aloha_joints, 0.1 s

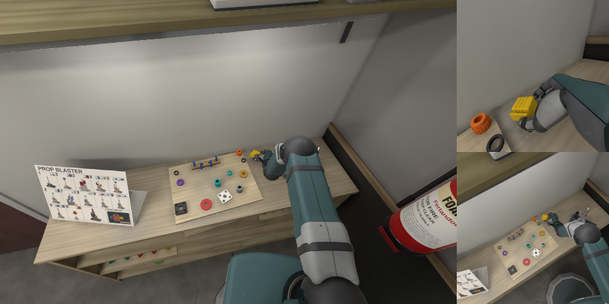R joints -10 79 83 -40 62, 723 154 34, 42 61 -67, 82 -57 0, 27, tips 15 17 124, 16 74 125, 6 45 63. Torso joints 781. Base. Head 11 51. Camera 15 187 927, 61 12 -78, 19 -98 0
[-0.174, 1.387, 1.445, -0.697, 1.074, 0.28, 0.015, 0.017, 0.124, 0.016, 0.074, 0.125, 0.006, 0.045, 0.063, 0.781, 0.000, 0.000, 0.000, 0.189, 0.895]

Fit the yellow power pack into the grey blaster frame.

[-0.174, 1.382, 1.449, -0.696, 1.074, 0.28, 0.015, 0.017, 0.124, 0.015, 0.075, 0.125, 0.006, 0.045, 0.063, 0.781, 0.000, 0.000, 0.000, 0.189, 0.895]
